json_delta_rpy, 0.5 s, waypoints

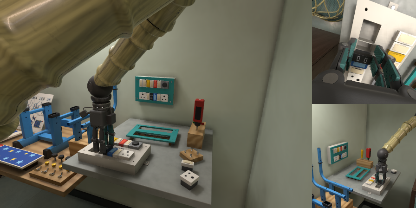R 520 -111 72, 0 0 -100, 98 19 0, 44. Base. Camera 103 -576 394, 84 48 -25, 50 -87 3

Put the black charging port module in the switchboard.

{"arm": {"position": {"x": 0.3, "y": 0.0, "z": -20.3}, "grip": 0.30}, "base": {"forward": 0.6, "left": 0.0, "turn_left": 0.0}}
